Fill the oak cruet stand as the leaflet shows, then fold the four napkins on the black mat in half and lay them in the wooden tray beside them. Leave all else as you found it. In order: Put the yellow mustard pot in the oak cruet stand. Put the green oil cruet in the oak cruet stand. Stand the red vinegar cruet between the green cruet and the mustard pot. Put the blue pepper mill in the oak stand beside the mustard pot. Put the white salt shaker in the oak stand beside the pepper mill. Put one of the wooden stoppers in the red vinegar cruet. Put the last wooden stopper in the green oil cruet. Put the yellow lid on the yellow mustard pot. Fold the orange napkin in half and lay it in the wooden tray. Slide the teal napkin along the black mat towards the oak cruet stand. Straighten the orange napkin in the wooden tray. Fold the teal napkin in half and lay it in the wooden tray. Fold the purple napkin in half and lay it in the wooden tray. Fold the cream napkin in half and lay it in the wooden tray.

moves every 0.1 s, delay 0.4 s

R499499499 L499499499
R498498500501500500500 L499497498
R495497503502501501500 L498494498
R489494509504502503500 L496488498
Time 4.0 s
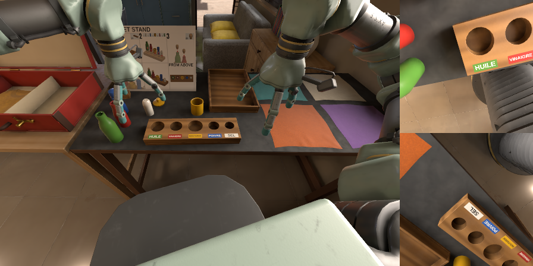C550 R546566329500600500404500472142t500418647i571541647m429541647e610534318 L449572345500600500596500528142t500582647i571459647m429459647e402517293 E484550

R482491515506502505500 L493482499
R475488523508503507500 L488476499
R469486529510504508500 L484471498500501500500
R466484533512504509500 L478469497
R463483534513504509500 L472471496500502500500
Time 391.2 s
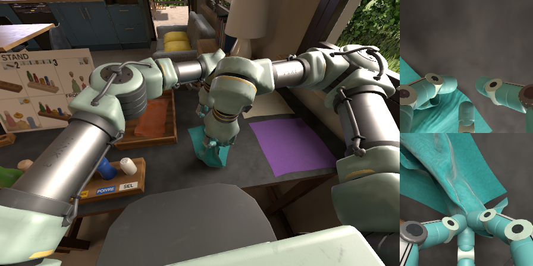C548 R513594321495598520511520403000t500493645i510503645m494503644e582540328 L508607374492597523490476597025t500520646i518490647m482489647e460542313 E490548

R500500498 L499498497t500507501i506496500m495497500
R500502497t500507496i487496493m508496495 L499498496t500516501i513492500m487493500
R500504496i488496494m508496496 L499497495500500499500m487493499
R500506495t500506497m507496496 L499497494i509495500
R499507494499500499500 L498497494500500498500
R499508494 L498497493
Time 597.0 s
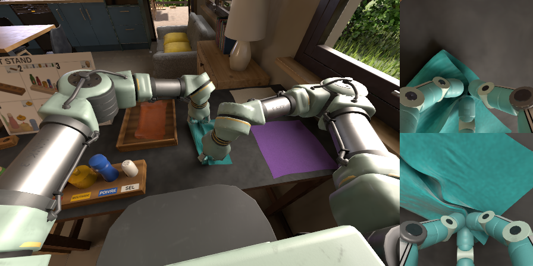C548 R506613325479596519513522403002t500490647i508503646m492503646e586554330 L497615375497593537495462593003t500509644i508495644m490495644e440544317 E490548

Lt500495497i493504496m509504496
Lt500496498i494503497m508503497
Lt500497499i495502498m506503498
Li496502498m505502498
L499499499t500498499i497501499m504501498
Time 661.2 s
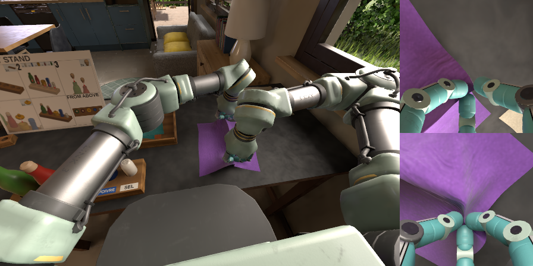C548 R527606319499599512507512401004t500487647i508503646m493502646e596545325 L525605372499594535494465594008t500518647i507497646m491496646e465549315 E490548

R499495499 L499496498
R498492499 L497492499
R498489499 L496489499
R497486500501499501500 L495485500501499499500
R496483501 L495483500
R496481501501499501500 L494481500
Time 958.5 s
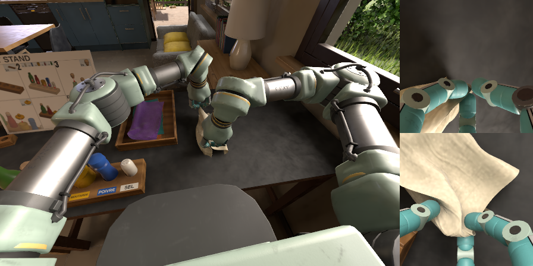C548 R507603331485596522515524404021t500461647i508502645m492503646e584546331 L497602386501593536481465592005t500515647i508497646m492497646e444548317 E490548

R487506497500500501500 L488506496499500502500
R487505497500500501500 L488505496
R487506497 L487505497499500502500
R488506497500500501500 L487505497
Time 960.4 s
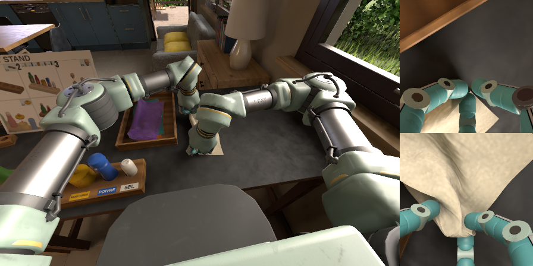C548 R496610329481596521514524404021t500461647i508502645m492503646e575553334 L486609384497594533483467593005t500515647i508497646m492497646e436551317 E490548

R499498499
hold
Rt500511500i511509501m489508500
Rt500502500i530521500m470519499
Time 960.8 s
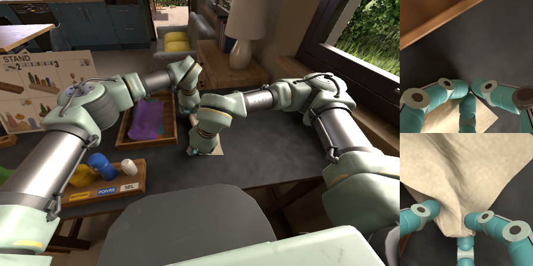C548 R496609329481596521514524404021t500461647i508502645m492503646e575553334 L486608384497594533483467593005t500515647i508497646m492497646e437551317 E490548

Rt500494500i540526498m461524497
Ri524515500m476514500
Ri508504500m492505500
Rm502498501
Rm503498501
hold
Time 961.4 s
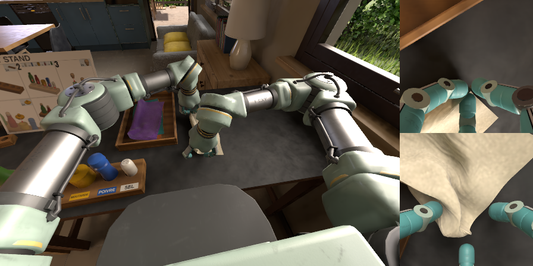C548 R496609329481596521514524404073t500459647i540524645m461523645e575553334 L486608384497594533483467593005t500515647i508497646m492497646e437551317 E490548

R500499499
hold
R500498499
R500498499
hold
R500498499
R501497499
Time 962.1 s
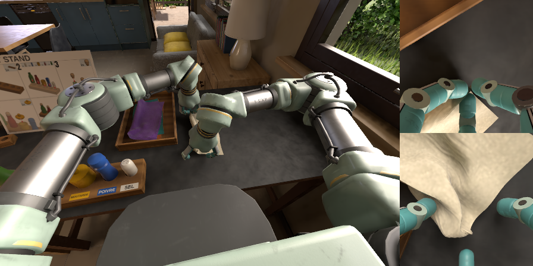C548 R497609329481596521514524404071t500457647i538522646m463522647e575553334 L486609384497594533483467593005t500515647i508497646m492497646e437551317 E490548

R501496499
R501494498 L500499498
R501492498
R501489498
R502487498
R502486498
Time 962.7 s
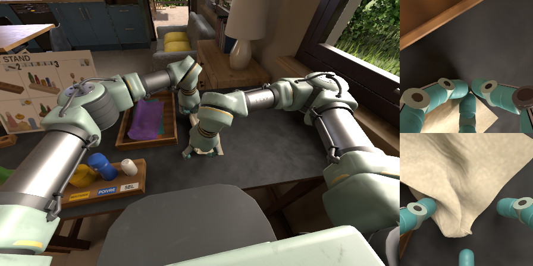C548 R497609329481596521514524404071t500457647i538522646m463522647e576552333 L486609384497594533482467593005t500515647i508497646m492497646e437551317 E490548

R503487498
R504487498500500499500
R507489499500500498500
R510491501499500497500
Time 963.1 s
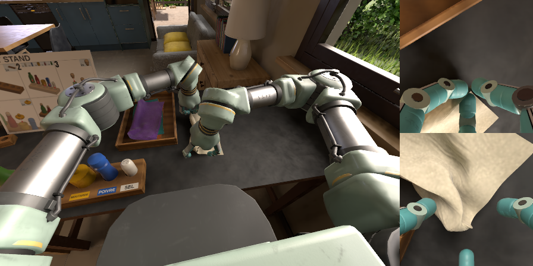C548 R498605329481596521514524404071t500457647i538522646m463522647e577550333 L487609384497594533482467593005t500515647i508497646m492497646e437551317 E490548

R514494503499500496500
R516496505499500496500
R518497505499500495500
R519498505499500495500
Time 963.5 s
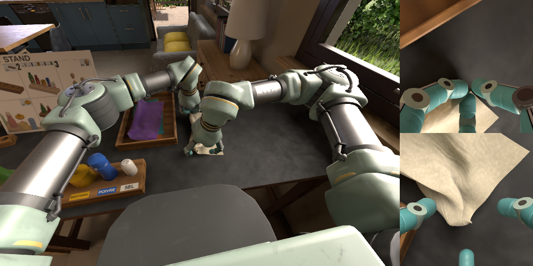C548 R500602329482596521514524404071t500457647i538522646m463522647e578547333 L487609384497594533483467593005t500515647i508497646m492497646e437551317 E490548

R520498506499500495500
R520498506499500495500
R520498506498500495500
R520498505499500494500
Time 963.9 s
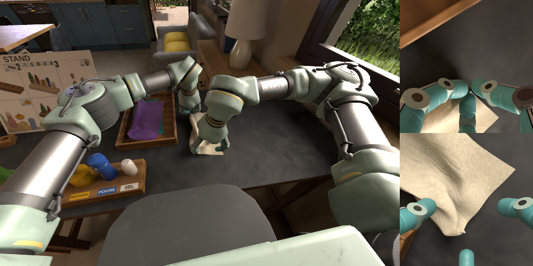C548 R506601331487597520515522404071t500457647i538522646m463522647e582545331 L487609384497594533483467593005t500515647i508497646m492497646e437551317 E490548

R518498505499500495500
R516498504499500495500
R512499503
R508499502
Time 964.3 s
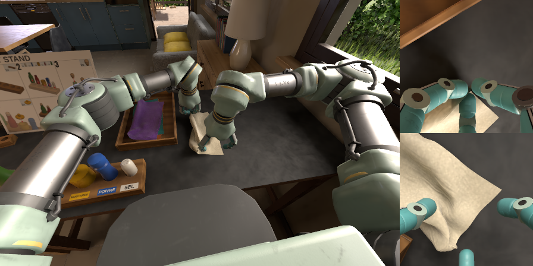C548 R513601333492598518516519403071t500457647i538522646m463522647e586543330 L487609384497594533483467593005t500515647i508497646m492497646e437551317 E490548

R504499501500500499500
R502498500
R500498499
hold
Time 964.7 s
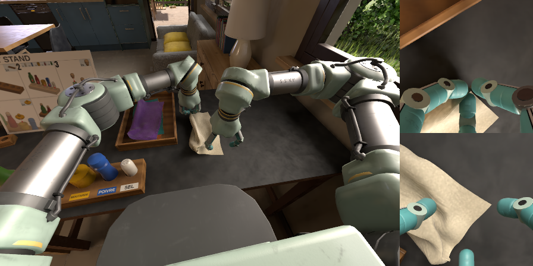C548 R517601335497598517517518403071t500457647i538522646m463522647e589542328 L486609384497594533483467593005t500515647i508497646m492497646e436551317 E490548

hold
R499500499t500502499i498499500m502499500
R498502500501500500500t500506499i493496499m507496499
R497505500502501500500t500502500i498499500m502499500
R496508501503501500500t500506499i493496499m507496499
R496511502504501500500t500499501i502501501m498501501
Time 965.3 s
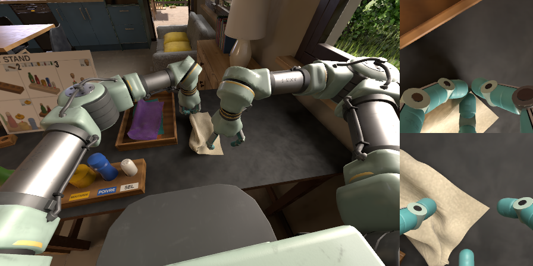C548 R518601335497598517517518403070t500457647i538522646m463522647e589541328 L486609384497594533483467593005t500515647i508497646m492497646e436551317 E490548

R495513503505502500500
R495514503505502501500t500497501
R495514502505502501500m498501500
R496513502505501501500
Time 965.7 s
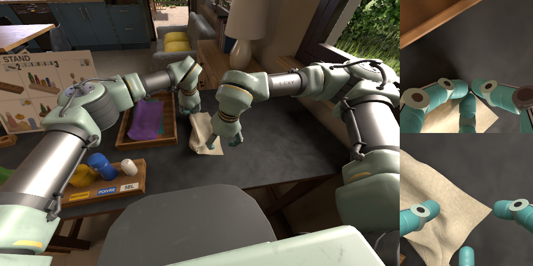C548 R517603336497598520516520403059t500462646i532519646m468519646e588543329 L486609384497594533482467593005t500515647i508497646m492497646e436551317 E490548

R497511501504501500500
R497509501
R498507500
R499506500
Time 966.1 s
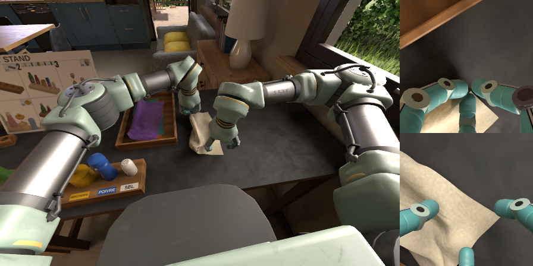C548 R516608337497597525514525404065t500459647i535521647m465520647e587546329 L487609384497594533483467593005t500515647i508497646m492497646e436551317 E490548

R500505499
R500504499
R500504499
R499504499
